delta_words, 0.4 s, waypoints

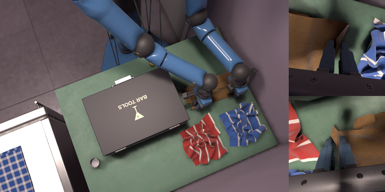R 266 1314 252, -4 96 -28, -37 24 90, 14. L 459 1314 320, 20 96 -17, 38 -24 -89, 14. Base. Camera 1339, 0 97 22, 100 0 0

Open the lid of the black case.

R right 5 up 20 near 15 tipaway 1 L right 5 up 20 near 15 B501500500
